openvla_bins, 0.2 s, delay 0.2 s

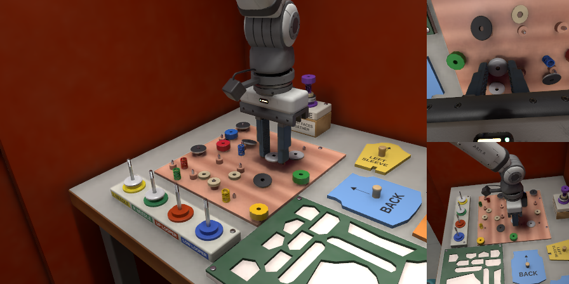R 109 18 691, 9 89 45, -70 -27 66, 30. Base. Camera 368, -9 -89 -45

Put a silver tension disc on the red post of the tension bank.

103 126 104 128 128 128 48 128 128 128
